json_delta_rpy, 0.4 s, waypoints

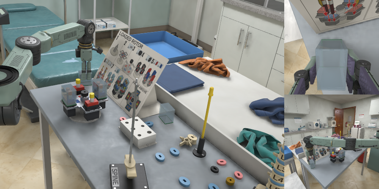R 682 524 54, 0 0 -100, -19 -98 0, 40. Base. Camera 165 -917 788, 45 75 -48, 88 -47 8

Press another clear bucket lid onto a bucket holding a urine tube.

{"arm": {"position": {"x": -49.2, "y": -95.2, "z": 114.1}, "rotation": {"roll": 0.1, "pitch": -0.3, "yaw": 7.2}, "grip": 0.25}, "base": {"forward": -0.1, "left": -0.1, "turn_left": 0.0}}
